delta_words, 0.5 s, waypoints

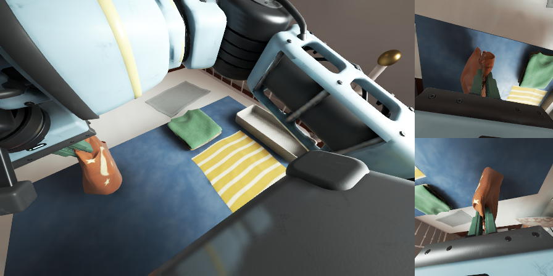R -253 224 166, -22 89 39, -81 5 -58, 7. L -317 225 250, 2 100 7, 80 -6 60, 9. Base. Head -31 49. Camera 1232, 0 75 66, 100 0 0

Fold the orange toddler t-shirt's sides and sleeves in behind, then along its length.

R right 1 away 1 tipaway 0 close 2 L right 1 away 1 close 2 B504440501 E501500
